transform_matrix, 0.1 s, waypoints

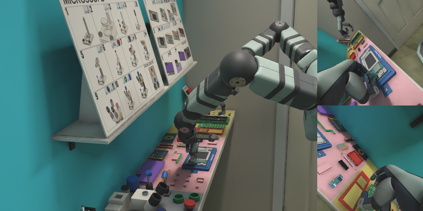R 471 -238 86, 0 1 -100, 100 1 0, 20, tips 14 16 91, 14 62 91, 5 36 62, -9 34 56. L 482 102 34, 1 0 -100, -9 100 0, 0, tips 15 -28 91, 16 -45 92, 6 -37 55, -8 -34 50. Base. Camera 210 1266 591, 31 -91 -28, -95 -31 -5
right matrix: -0.012 1.000 -0.003 0.471 1.000 0.012 0.007 -0.238 0.007 -0.003 -1.000 0.086; gripper: 0.020; thumb: 0.014 0.016 0.091; index: 0.014 0.062 0.091; middle: 0.005 0.036 0.062; ring: -0.009 0.034 0.056
left matrix: -0.996 -0.090 0.006 0.482 -0.090 0.996 -0.001 0.102 -0.006 -0.001 -1.000 0.034; gripper: 0.000; thumb: 0.015 -0.028 0.091; index: 0.016 -0.045 0.092; middle: 0.006 -0.037 0.055; ring: -0.008 -0.034 0.050
base: 0.000 0.000 0.000

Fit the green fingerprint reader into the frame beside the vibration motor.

right matrix: -0.013 1.000 -0.003 0.471 1.000 0.013 0.007 -0.239 0.007 -0.003 -1.000 0.086; thumb: 0.013 0.016 0.090; index: 0.013 0.062 0.091; middle: 0.005 0.036 0.061
left matrix: -0.995 -0.104 -0.004 0.474 -0.104 0.995 0.001 0.029 0.004 0.002 -1.000 0.038; thumb: 0.015 -0.034 0.088; index: 0.017 -0.041 0.089; middle: 0.006 -0.037 0.054; ring: -0.008 -0.034 0.049
